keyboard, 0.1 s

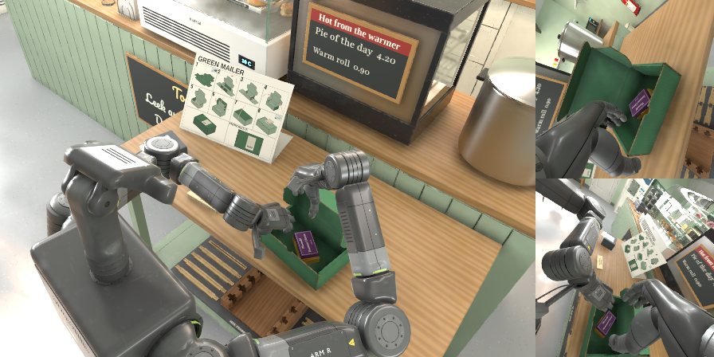R 124 763 712, 0 100 0, -40 0 92, 62, tips 15 8 124, 21 85 125, 4 85 125, -13 85 122, -27 88 109. L 57 971 784, -10 93 36, -94 3 -33, 67, tips 15 -6 124, 21 -88 125, 4 -87 125, -13 -88 122, -27 -89 109. Base. Camera 1896, 3 70 72, 100 -5 0

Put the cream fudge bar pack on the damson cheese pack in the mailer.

L> a16 f2 w17 k1 q3 l1
